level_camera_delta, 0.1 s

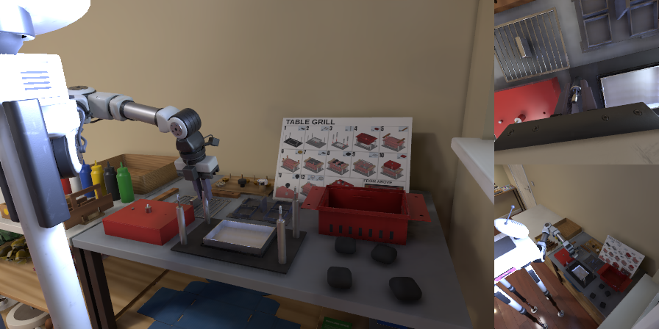R -144 324 834, 10 97 22, 91 0 -41, 18. Base. Camera 423, -2 28 96, 100 6 0

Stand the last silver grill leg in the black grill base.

R500501500500500500514 B500500500
